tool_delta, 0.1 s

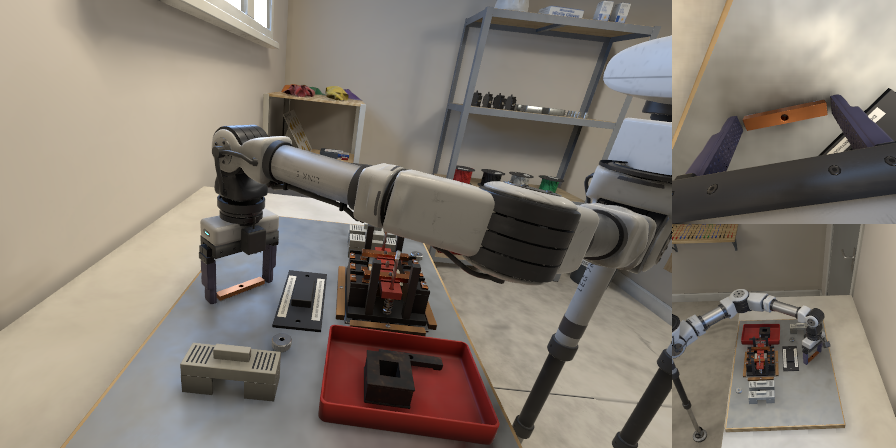R -125 325 493, -1 100 0, 71 0 71, 95. Base. Camera 364, 4 38 93, 99 -10 0

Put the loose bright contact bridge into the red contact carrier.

R500500500500500500477
